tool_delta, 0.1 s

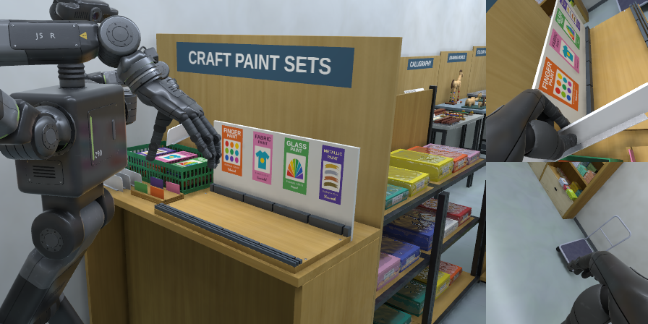R -104 208 795, 0 100 0, 98 0 -18, 96, tips 15 -12 123, 21 106 124, 4 106 125, -13 107 122, -28 104 102. L -211 330 1723, 0 100 5, -96 -1 26, 0, tips 15 -41 124, 16 -54 126, 7 -45 63, -10 -43 56, -22 -42 51. Base. Camera 613, 0 26 97, 100 -2 0

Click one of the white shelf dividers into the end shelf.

R500500500 L513495500500500501500t505477490i504522490m500501500r500501500l500500500 B500500500
